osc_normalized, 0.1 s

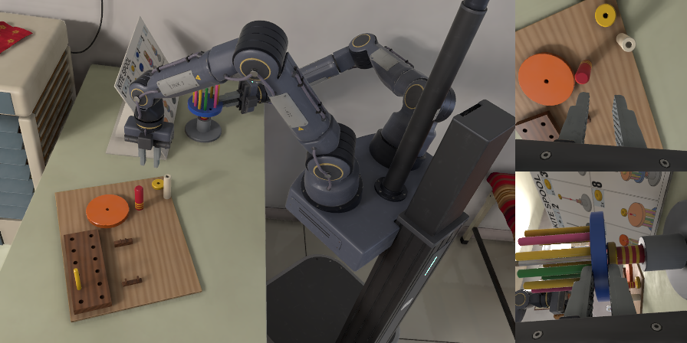R 577 110 110, 19 98 0, 0 0 -100, 14. L 388 493 186, 0 -1 -100, -73 -69 1, 24. Base. Camera -441 1001 1100, 49 -54 -69, -64 -75 14

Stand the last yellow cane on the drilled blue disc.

[0.000, 0.000, 0.000, 0.000, 0.000, 0.000, 1.00, -0.064, 0.130, -0.024, -0.001, 0.000, 0.036, 0.57, 0.000, 0.000, 0.000]
